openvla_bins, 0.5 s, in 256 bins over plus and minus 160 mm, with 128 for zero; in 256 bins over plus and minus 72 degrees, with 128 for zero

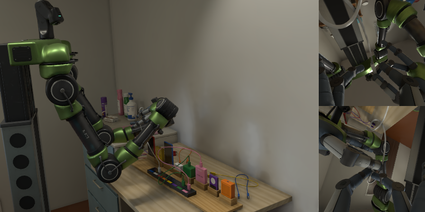R -75 33 1648, -64 26 72, -52 54 -66, 46, tips 0 -9 146, 12 104 128, -12 4 144. L -82 58 1662, -74 -2 -67, 66 -19 -73, 72, tips 0 25 145, 12 -104 128, -12 -24 146. Base. Camera 748, -5 -97 -23

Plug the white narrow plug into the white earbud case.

128 128 128 128 128 128 63 128 128 128 128 128 128 128 128 128 128 130 125 114 134 131 146 128 128 128 128 128 128 128 128 128 128 128 128
